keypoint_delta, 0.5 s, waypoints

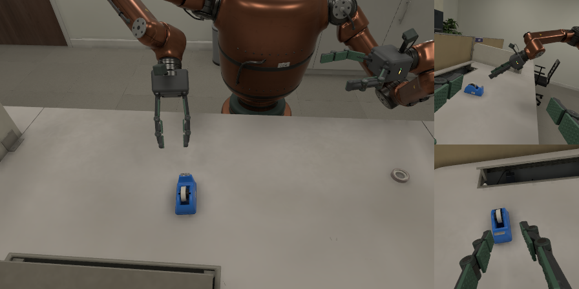R -120 516 534, 5 69 -72, -99 -6 -12, 50. L 299 384 651, -99 7 -15, -15 5 99, 138. Camera 1405, -1 71 71, 100 1 0

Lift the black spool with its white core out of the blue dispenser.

R527544461498486485497493495 L500500500500499501500499501
